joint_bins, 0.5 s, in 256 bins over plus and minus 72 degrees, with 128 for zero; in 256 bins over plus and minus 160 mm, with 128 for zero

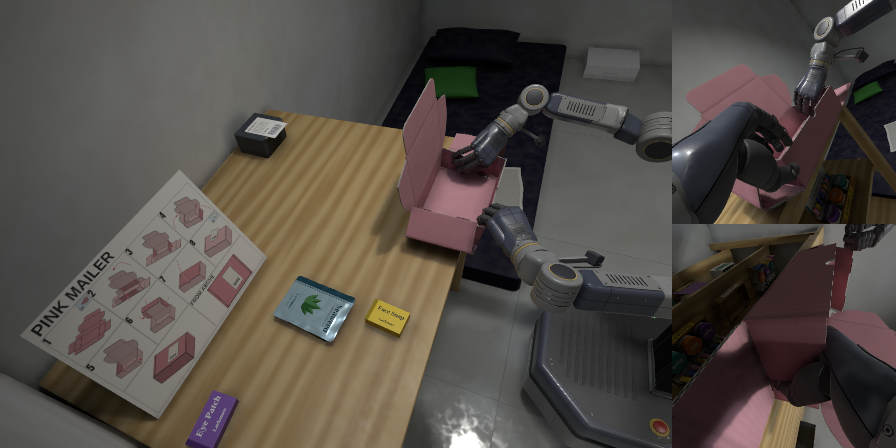R joints 21 19 -19 80 52 -62 -118, 582 -133 802, 72 2 -70, -1 100 2, 0, tips 14 41 123, 20 52 126, 5 52 126, -13 50 122, -29 50 109. L joints -3 3 21 99 71 -79 -77, 457 108 866, 34 -50 -80, -42 68 -61, 23, tips 15 -26 124, 21 -63 125, 4 -64 125, -13 -64 122, -27 -65 110. Torso joints 566. Base. Camera 474 750 1613, 34 -56 -76, -91 -38 -14

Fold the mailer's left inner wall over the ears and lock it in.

128 128 128 128 128 128 128 0 128 128 128 128 128 128 128 128 128 128 128 128 128 128 128 148 161 141 88 120 84 96 0 128 121 126 128 131 128 128 131 128 128 128 128 128 128 127 128 128 128 128
